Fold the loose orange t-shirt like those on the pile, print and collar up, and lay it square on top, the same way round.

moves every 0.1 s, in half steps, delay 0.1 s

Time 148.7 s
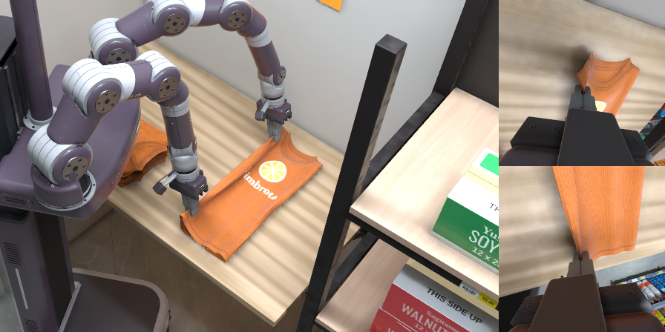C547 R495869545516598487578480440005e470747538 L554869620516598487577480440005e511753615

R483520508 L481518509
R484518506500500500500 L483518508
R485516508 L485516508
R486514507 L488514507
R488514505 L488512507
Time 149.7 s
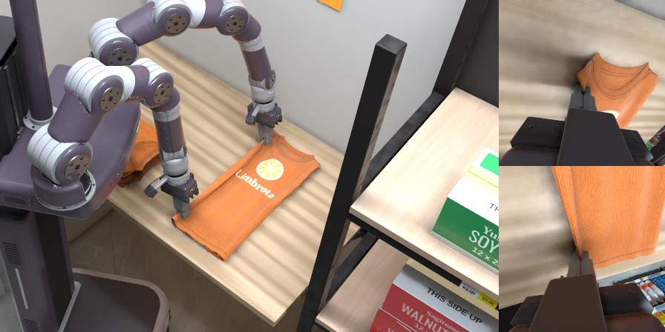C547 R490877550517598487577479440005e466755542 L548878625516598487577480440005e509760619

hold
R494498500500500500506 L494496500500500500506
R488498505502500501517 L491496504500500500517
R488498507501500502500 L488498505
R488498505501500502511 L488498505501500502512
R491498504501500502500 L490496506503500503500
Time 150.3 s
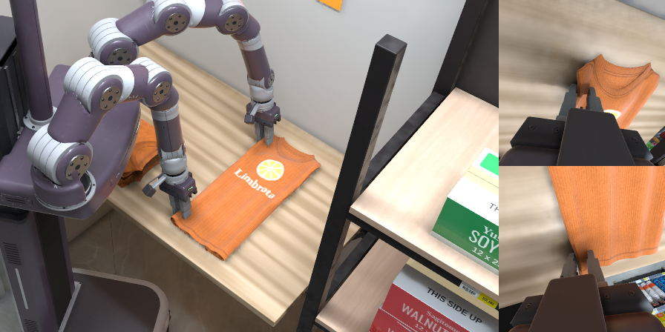C547 R489877550516598488577480440022e466755542 L547877625516598487577480440022e509759620

R493498502503500503512 L491496504503500503511
R493498502503500503500 L491496502503500503500
R494496500503500503504 L494496500503500505504
R496490501505500505500 L496490501505500505500
R498482499505500505504 L494482500505500505505
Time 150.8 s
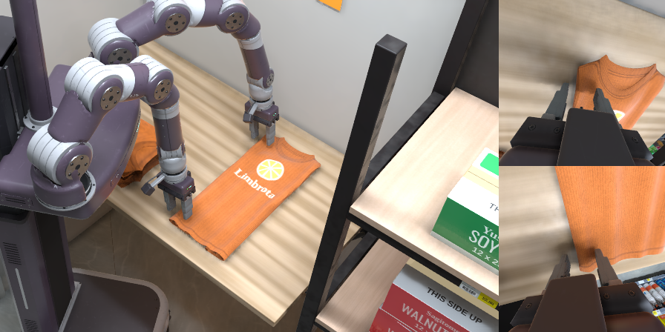C547 R487877552513599490578483440049e466754543 L545877627513599490578484439049e509758620

R498472499505498505500 L498470501507502506500
R498466499506496508505 L496462499506504508504
R498464499506496508500 L496460499506504508500
R498466499504496507500 L496462499505504505500
R501472498503494505500 L494470498503506503500
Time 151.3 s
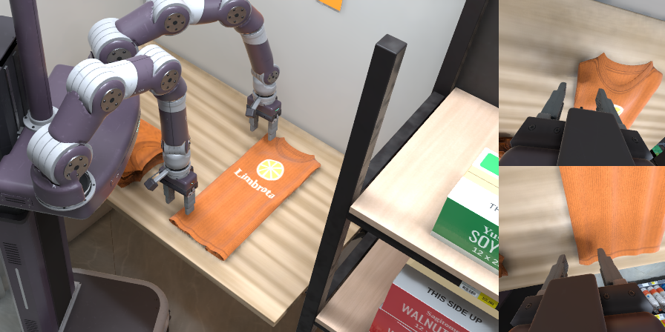C547 R487870552507600495580491441058e471746543 L544870627507600495577491437058e510751618

R505476497501490504503 L495472497503510503503
R509478496501486504500 L490476491503514503500
R516476496501482502500 L491474487502518501500
R522478496501480502500 L488476482502522501500
R528478495501476502503 L487476480502524501503
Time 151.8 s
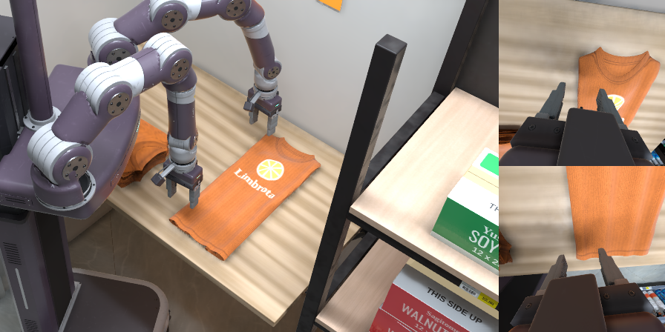C547 R489863552504600497586495450061e477739544 L543863626505600497571495429061e509745616

R531478494501472502500 L485476479501528502500
R535478495501470502500 L483478477503530503500
R536480495501468502500 L482478474503530503500
R538480496501468502503 L483480473501532502503
R539482494500468500500 L483482473501532502500
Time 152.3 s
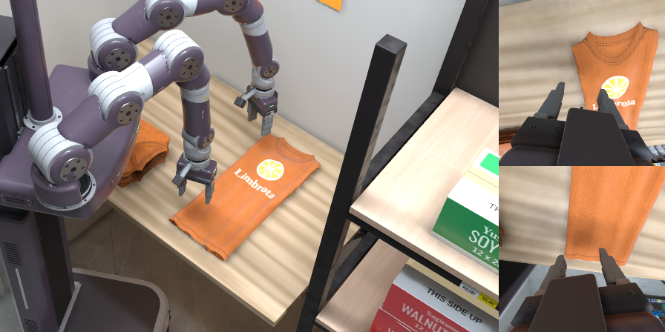C547 R497858550501600499595498470064e483734540 L540858621503600498553497415064e508738611

R541486494500466500500 L483484473501532502500
R538488496502466501500 L481486472501532502500
R538490496502468501503 L481488472499532502503
R536492497500470500500 L483492473500530500500
R534494497500472500500 L484494475502528501500
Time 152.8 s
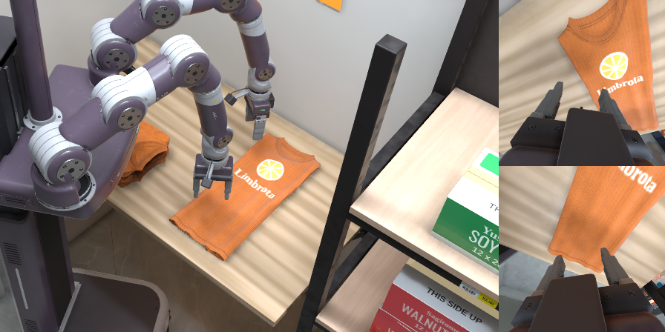C547 R508854549500600500600500502070e486734535 L535854614500600499523499403070e506734607

R532496498500474500500 L485496477502526501500
R529498500501476498500 L483496477499524502500
R531498502502476499500 L484498475499524502500
R531498502502476499503 L483498477502524501503
R529498501500476500500 L483498477502524501500
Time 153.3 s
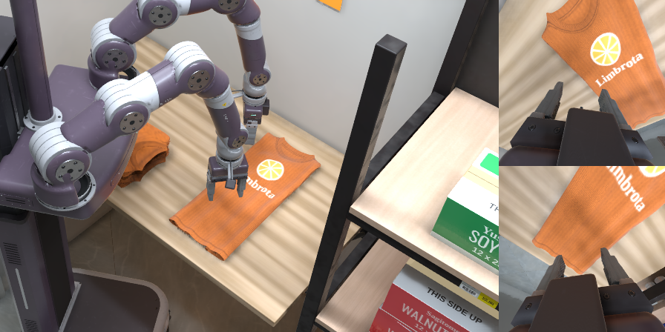C547 R517854549500600500597500526070e489736533 L532854608500600500499500400070e506732602

R531498502500476500503 L484498475500524500500
R530500504500478500500 L484498475500524500500
R531500506501478498500 L484498475500524500500
R531498506501476498500 L483498477500524500500
R531498508501476498500 L481498476500522500504
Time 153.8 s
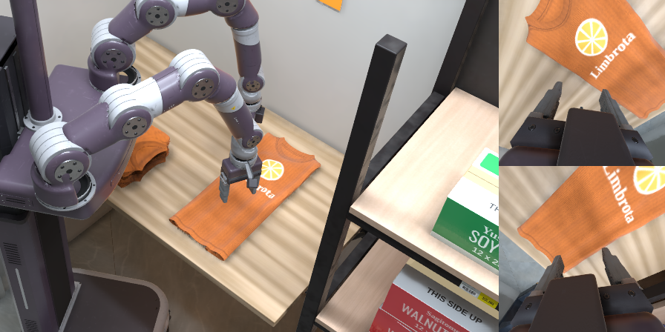C547 R526854551499600500589501546074e491740532 L528854602500600501477501403073e506731598

R529498508501476498500 L482498474500522500500
R531498508502478499503 L484496475500522500500
R533498509502478501500 L484498475498524499500
R532498511500478500503 L484498475498522499500
R530500510501478498500 L482498474500522500500
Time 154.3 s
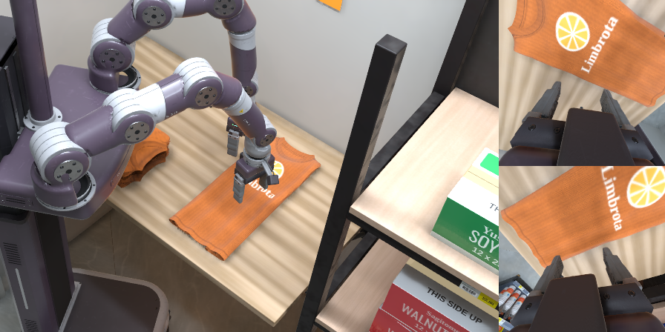C547 R535853553499600500577500564077e494745532 L524854596500600501458501409077e505729594

R530500510501478498500 L482498474500522500503
R532498511501478498500 L482498474498522499500
R530498512501480498500 L484498475498520499500
R517498507501488498500 L490498485500512500500
L494498492
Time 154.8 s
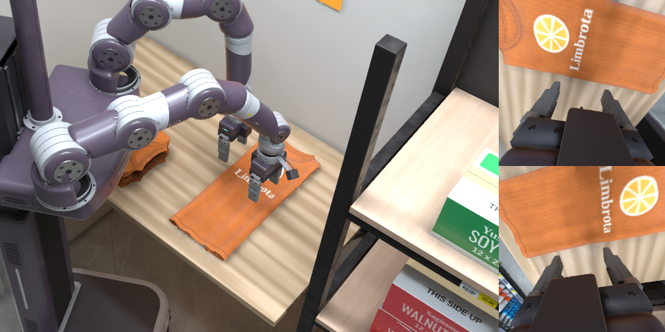C547 R542854556500600499564501577079e495753532 L520854590501600500442500419080e504729589

R498498499
hold
hold
R499498498 L499498498500502500500
R499498496 B500500501
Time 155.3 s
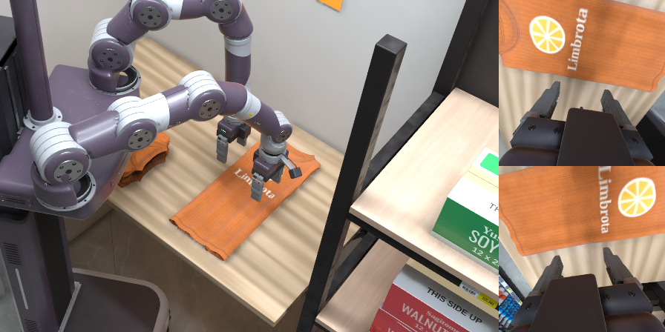C547 R544854557500600500561500579079e496754532 L520854588500600500439500421080e504728589

R500498494 L499498496 B500499503
R498498493500502500500 L502498494 B500499504
R498498491 L502498492500502500500 B500499505
R499498489500502500500 L502498492500504500500 B500499506
R499498489500504500500 L502498492 B500498508
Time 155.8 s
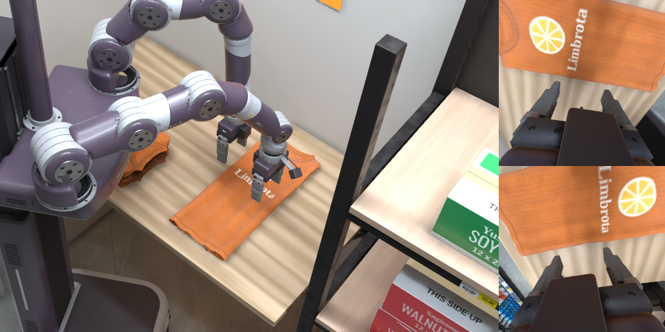C547 R544854556500600500561500579079e496754532 L520854588500600500439500421080e504729588

R499498487 L505498491500504500500 B500498509
R500498485500504500500 L506498487500504500500 B500498510
R500498484500504500500 L506498487500504500500 B500498510
R501498482500504500500 L506498487500504500500 B500498511
R501498480500506500500 L506498485500506500500 B500498513
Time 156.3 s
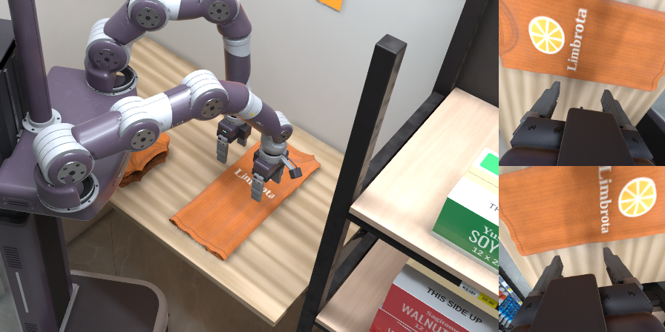C547 R544854557500600499561500579079e497753532 L520854588500600500439500421080e503729588

R501498480500506500500 L509498484500506500500 B500497514
R501498480500506500500 L509498484500506500500 B500497515
R502498478500506500500 L509498484501506498500 B499497515
R502496476500506500500 L509498482501506498500 B499496516
R500496475500508500500 L510498480500506500500 B500496517
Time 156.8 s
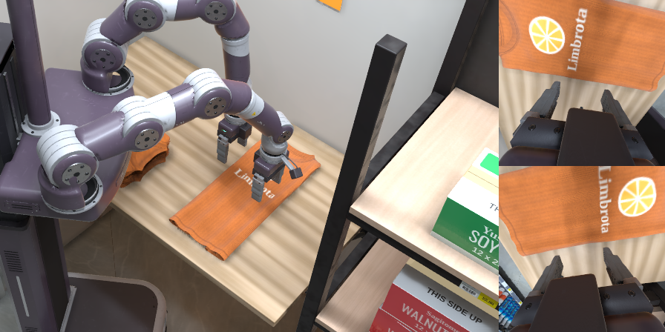C547 R544854556500600500562500579079e498752532 L520854588500600500439500421080e501730588

R501498471500508500500 L510496478500508500500 B500496519
R504500470500508500500 L512498478498508499500 B500496520
R503498472500508500500 L511498480498508499500 B500496520
R501496471500508500500 L512498478500508500500 B500496520
R502498469500508500500 L513498476500508500500 B500496521
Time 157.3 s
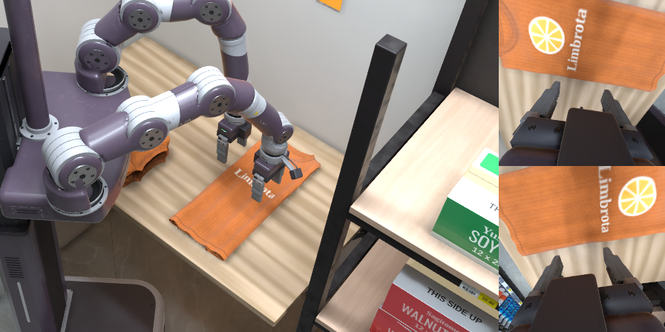C547 R544854556500600500562500579079e500750532 L520854588500600499439500421080e498730588

R502498468500508500500 L513498475500508500500 B500495522
R502498468500508500500 L513498475500510500500 B500495523
R502498468501510498500 L515498475501510498500 B500495523
R503498466498510499500 L515498475501510498500 B500495524
R503498466498510499500 L513498475500510500500 B499495524
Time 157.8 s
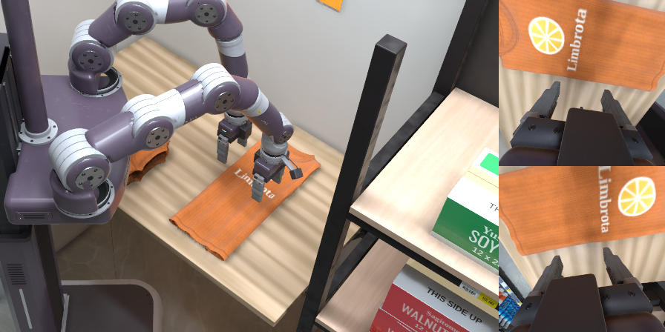C547 R544854556500600500561500579079e503747532 L520854588500600500438500421080e495731588

R503498466500510500500 L514498473500510500500 B499495525
R503498466500510500500 L514498473500510500500 B500495525
R504498464500510500500 L515498473500510500500 B500495525
R504498464500510500500 L517500474498510499500 B500495525
R504498464500510500500 L515498473498510499500 B500494526
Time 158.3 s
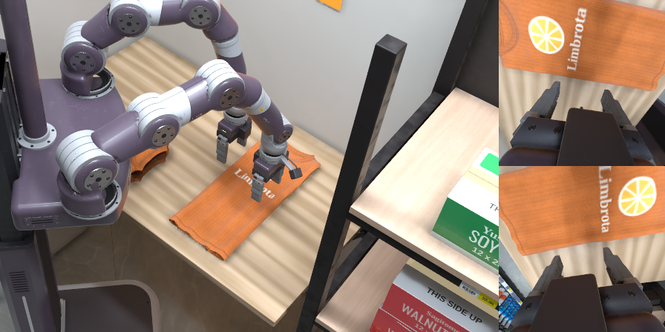C547 R544854556500600500562500579079e505745532 L520854588499600500438500421080e492733587

R504498464500510500500 L516498471501510498500 B500494526
R504498464500510500500 L516498471501510498500 B500495526
R504496464498510499500 L516498471500510500500 B500495526
R505498464498510499500 L515498473500510500500 B499494526
R504498464500512500500 L515498473500510500500 B499494526
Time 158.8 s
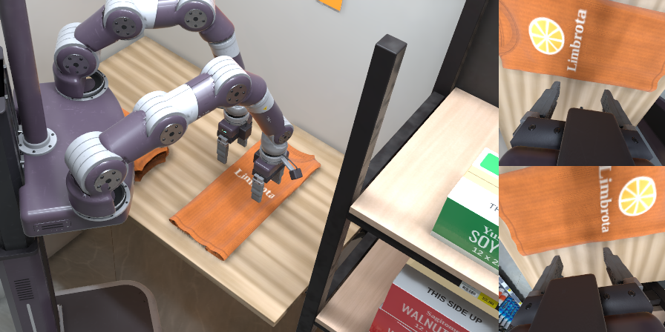C547 R544854556500600500561500579079e508742533 L520854588500600500438500421080e489734586

R502498463500512500500 L516498471500512500500 B500495526
R504496464500510500500 L515498473498512499500 B500495526
R505500464500510500500 L515500473498510499500 B500495526
R505498464500510500500 L515498473501510498500 B500494526
R503498466498510499500 L514498473501510498500 B500495525
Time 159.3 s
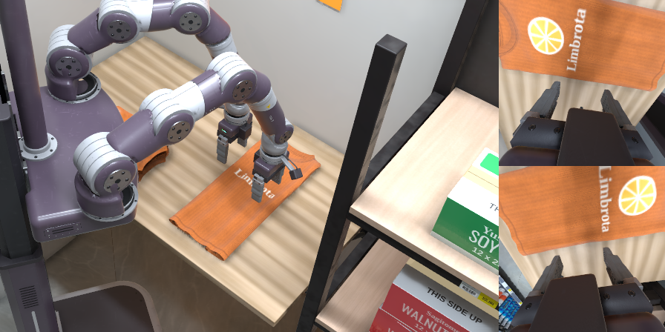C547 R544854556500600500562500579079e511740533 L520854588500600500438499422080e486736585

R503498466498510499500 L515498473500510500500 B500495525
R502498468500510500500 L515498475500510500500 B500495524
R502498468500510500500 L514498477500510500500 B499495524
R504498468500508500500 L513498476500508500500 B499495523
R502498468500508500500 L511498476498508499500 B500495523
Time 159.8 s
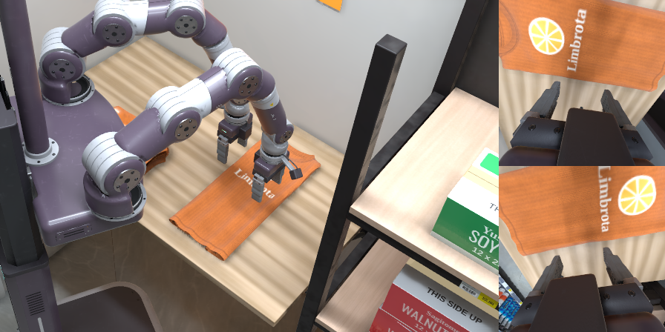C547 R544854556500600500562500579079e514738534 L520854588500600500438500422080e483738584

R502498468500510500500 L513498476499508498500 B500495523
R504498470498510499500 L516498477501510498500 B500495522
R501498471498508499500 L514498477500510500500 B500496521
R501496471500508500500 L512498478500508500500 B500496521
R503498474500508500500 L510500480500508500500 B500496520
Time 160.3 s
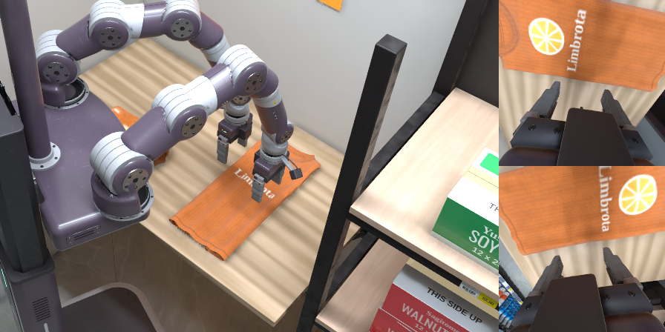C547 R544854556500600500562500579079e516737536 L520853588500600500438500422080e481739583

R502498476500508500500 L509500482500508500500 B500496519
R502498476500506500500 L509498482500506500500 B500496518
R502498476498506499500 L509498482498506499500 B500496517
R500498477498506499500 L509498484499506498500 B500497516
R501498480500506500500 L508498486501506498500 B499497515
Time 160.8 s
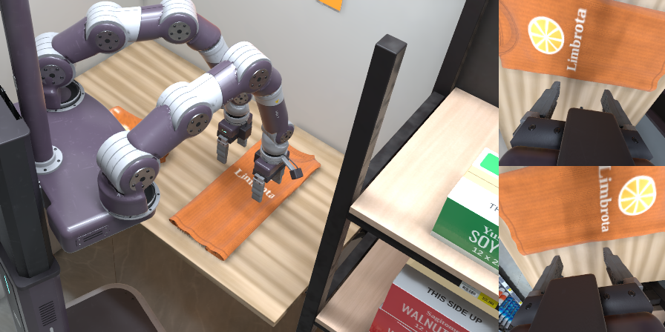C547 R544854556500600500562500579079e519735537 L520854588500600500438500421080e479741582

R501498482500506500500 L508498486500506500500 B499497514
R499498481500506500500 L508498486500506500500 B500497513
R501498482500506500500 L507498488 B500497513
R502498486 L505498489500504500500 B500498512
R501498488500504500500 L503498488500504500500 B500498510
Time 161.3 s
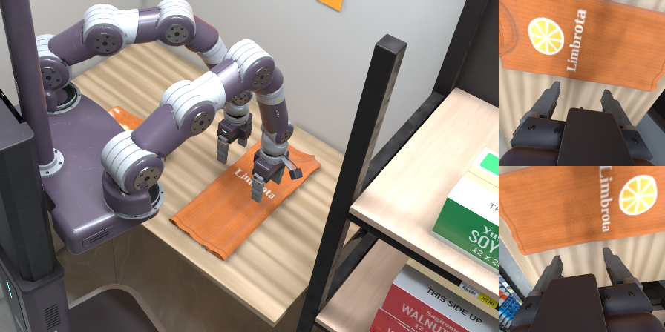C547 R544854556500600500562500579079e520735537 L520854588500600500439500421080e478742581

R499498487 L503498490500504500500 B500498509
R499498489501504498500 L502498492500504500500 B500498508
R499498489 L502498492 B500499507
R498498491498502499500 L502498494 B500499505
R500498494 L501500496500502500500 B500499504
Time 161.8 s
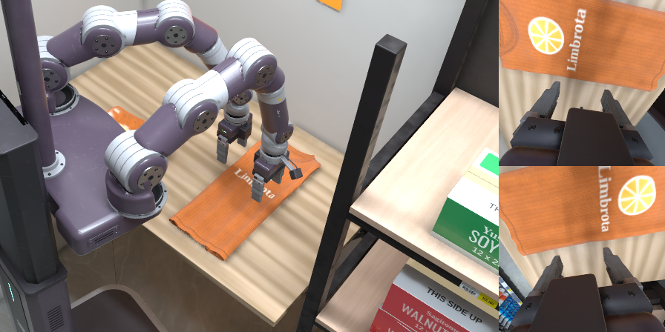C547 R544854556500600500562500579079e521734538 L520853588500600500438500421080e477742580

R499498498500502500500 B500499504
R499498498 L499498498
hold
hold
R496498499
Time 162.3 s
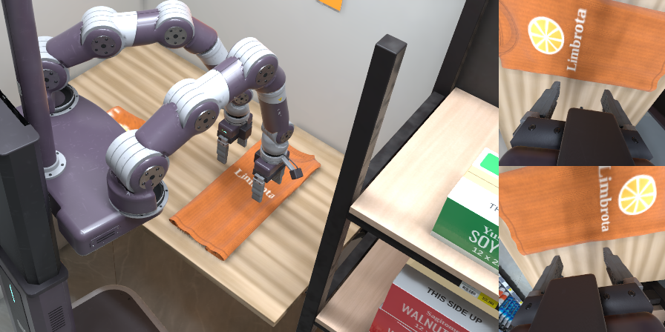C547 R544854556500600500562500579079e522734538 L520854588499600500439500421080e477743580

hold
hold
R502514509 L498514499
R507530519 L499530498
R510536523 L501538496
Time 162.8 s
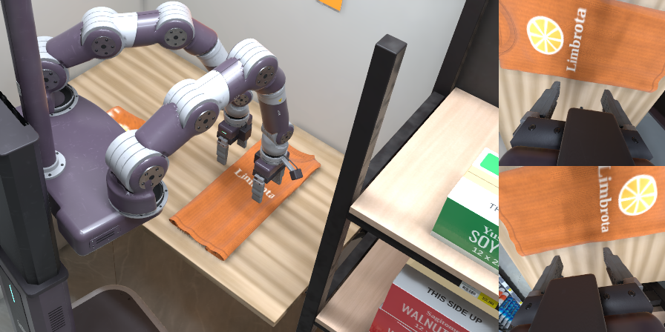C547 R545855556500600500562500579079e522735539 L520855588499600500439500421080e477743580

R508536523 L501538496
R507534519 L501534498
R506530516 L499532498
R506528516 L499530498
R505528514 L497530497
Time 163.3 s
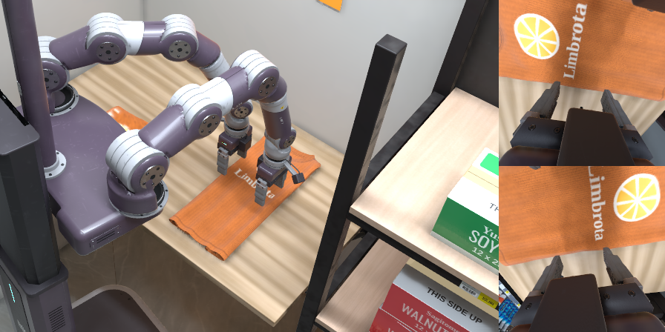C547 R548865562500600500562500579079e524745543 L521865587499600500439500421080e479752580

R502526509 L501526498
R500524506 L498526499
R499522504 L498522499
R498522501 L498522499
R498520501 L498520499
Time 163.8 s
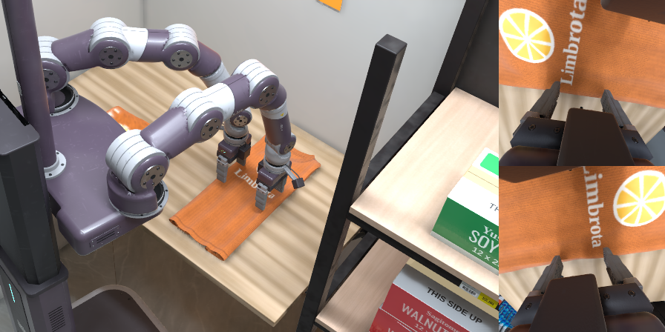C547 R549872565500600500562500579079e525753545 L521873587499600500439500421080e481759580

R498520499 L498520499
R500518500 L496518499
R500516500 L496518499
R498514501 L498516501
R498514501 L498514501
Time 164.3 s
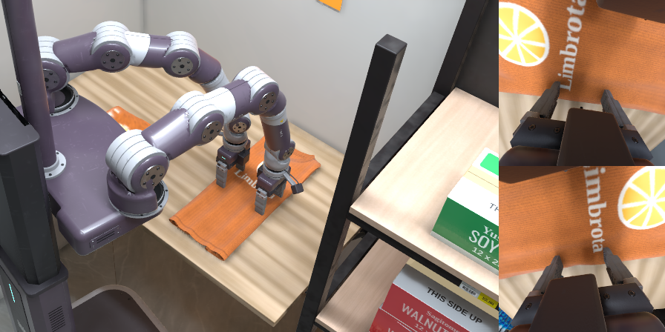C547 R549878565500600500562500579079e525758545 L521878587499600500439500421080e481764580

R498514499 L498512499
R498510499 L498510499
R498506499 L498506499
hold
hold
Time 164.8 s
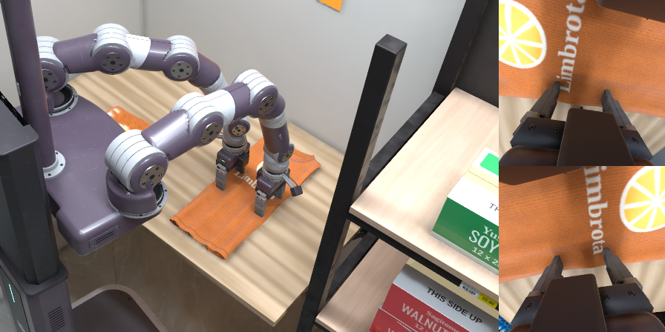C547 R549880565500600500562500579079e525761545 L521881587500600500439500421080e481767580

R498506499500500500496 L498504499500500500495
R496506499500498500491 L498506499500500500490
hold
R497506497499500502495 L496506499498500499495
hold
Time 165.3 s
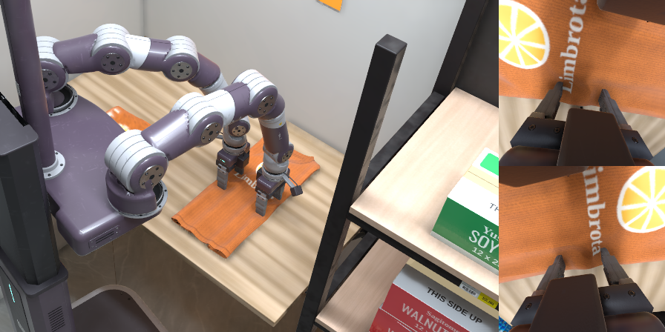C547 R549880565501600501561499579065e525761545 L521881587500600500439500421065e481767580

R497506497499500502495 L496506501500500500495
hold
L496506499499500502497
hold
R496506499498500499495 L496506499500500500497
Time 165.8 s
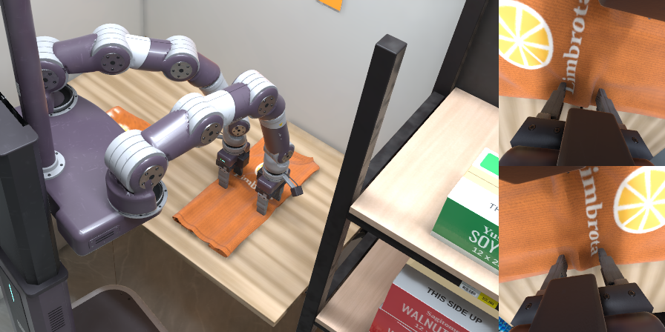C547 R549880565500600501561499579061e526761545 L521881587500600500439500421058e481767580

hold
R497506497500500500494 L496506499500500500495
hold
L496506499500500500497
hold
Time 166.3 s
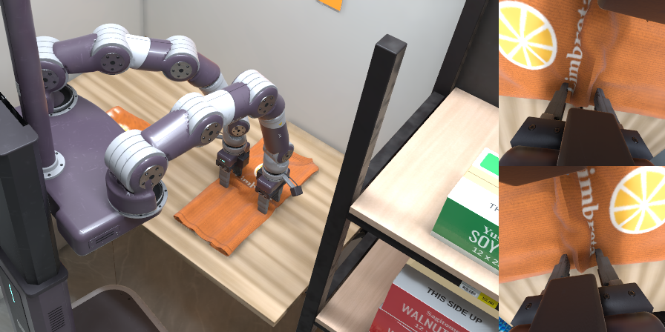C547 R549880565501600501561499579050e526761545 L521881587500600500439501421051e481767580

R497506497499500502495 L496506499499500502497
hold
R497506497498500501495 L496506501500500500494
hold
R496506499500500500494 L496506499500500500495
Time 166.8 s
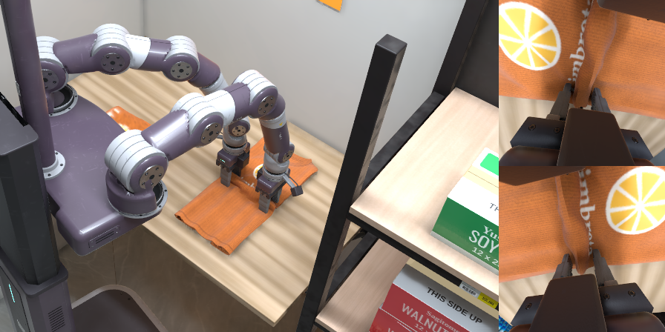C547 R549880565500600500561500579041e526761545 L521881587500600500439501421040e481767580

hold
R497506497500500500495 L496506499499500502495
hold
R497506497499500502495 L496506501500500500494
hold
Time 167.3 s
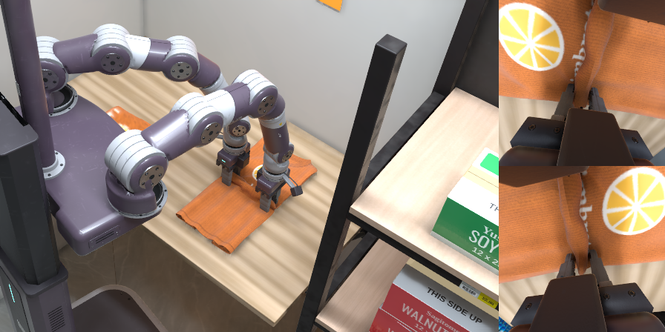C547 R549880565501600501561499579027e526761545 L521881587500600500439500421026e481767580

R497506497498500499494 L494506498500500500495
R497506497498500499500
R496506499499500502494 L496506501499500502494
hold
R497506497500500500492 L496506499500500500491
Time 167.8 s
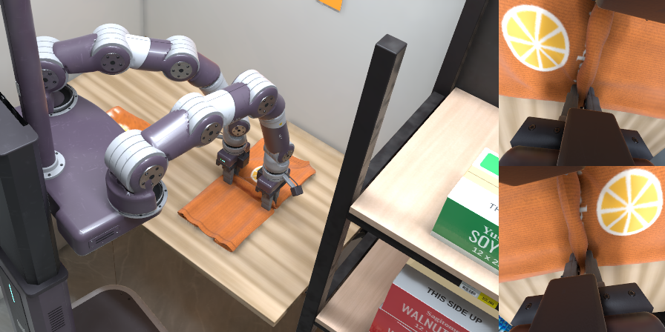C547 R549880565500600500561499579017e526761545 L521881587500600500439500421017e481767580

R497506497500500500492 L496506499500500500492
R497506497500500500495 L496506501500500500495
R497506497498500501495 L496506499500500500495
L496506499500500500495
R496506499500500500500
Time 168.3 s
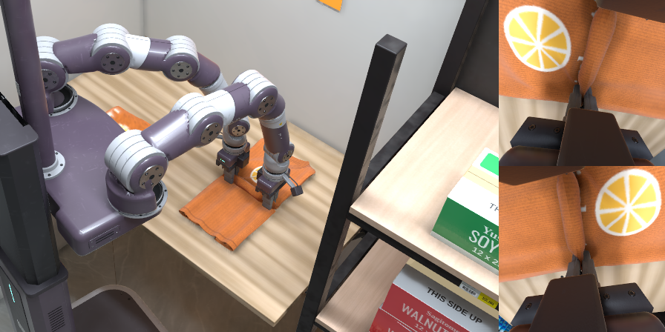C547 R549880565500600500561500579008e526761545 L521881587500600500438501421008e481767580

hold
hold
R497496497 L496496501
R497488497 L496486501
R498480499 L496478499
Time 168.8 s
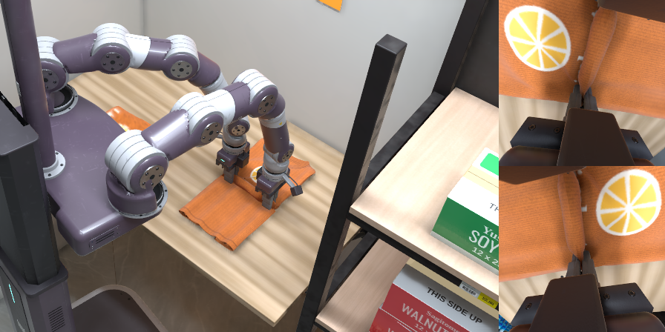C547 R549879565500600500561500579008e525761545 L521880587500600500438501421008e481767580

R498472499 L496472499
R496468499 L496470499
R498470499 L496470499
R498470501 L498470499
R499468502 L500468500
